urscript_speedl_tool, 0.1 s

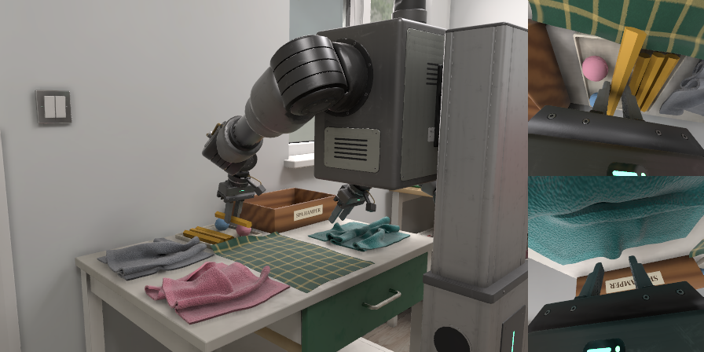R 246 367 1445, -39 82 43, -74 0 -67, 45. L -102 342 1348, -19 96 22, -76 0 -65, 22. Base. Camera 410, 0 15 99, 100 0 0

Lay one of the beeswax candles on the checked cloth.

speedl(in_tool([0.000, 0.000, 0.000, 0.00, 0.00, 0.00]), a=5) # right
rq_move(150) # right
speedl(in_tool([0.082, -0.017, -0.024, 0.17, -0.03, 0.59]), a=5) # left
rq_move(254) # left
set_base([0.000, 0.000, 0.00])
